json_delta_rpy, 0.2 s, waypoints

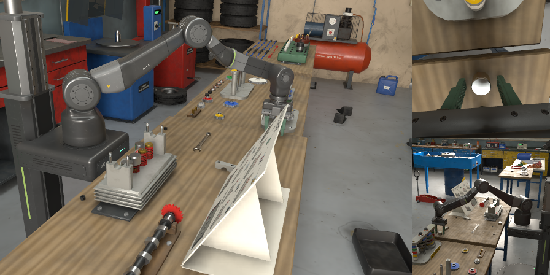R 679 377 840, 0 0 -100, 100 1 0, 53. Base. Camera 797 -1052 1400, -25 88 -40, 96 29 5

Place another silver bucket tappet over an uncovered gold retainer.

{"arm": {"position": {"x": 0.2, "y": -0.4, "z": -0.2}, "rotation": {"roll": -0.1, "pitch": 0.1, "yaw": 0.0}, "grip": 0.11}, "base": {"forward": 0.0, "left": 0.1, "turn_left": 0.0}}
